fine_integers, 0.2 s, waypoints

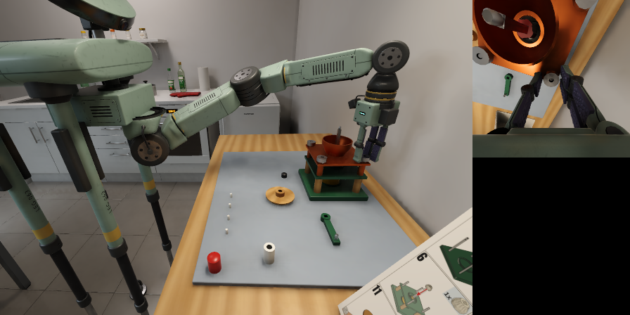R 864 -57 155, 0 0 -100, 94 35 0, 33. Base. Camera 551 -617 429, -7 89 -45, 100 6 -4
86396,-5689,15495,-17891,-25770,-6,3299,0,0,0

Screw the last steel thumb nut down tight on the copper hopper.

86424,-5760,15495,-13392,-28369,6,1704,14,15,11
